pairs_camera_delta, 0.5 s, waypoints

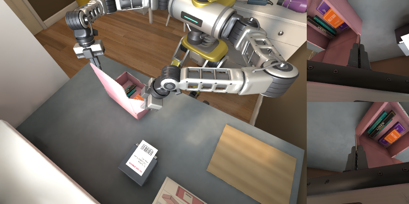R -257 -156 700, 11 69 72, 99 -15 0, 2. L -40 13 621, -44 41 80, -2 88 -47, 2. Base. Camera 1459, -5 -49 -87

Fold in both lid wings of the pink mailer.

R: position x=+32 y=+10 z=-5 rotation rx=+0.4 ry=+20.6 rz=+40.8 grip=-2 | L: position x=-17 y=-30 z=+21 rotation rx=-4.3 ry=-23.5 rz=-38.7 grip=-2 | base forward=+0 left=+0 turn_left=+0.0
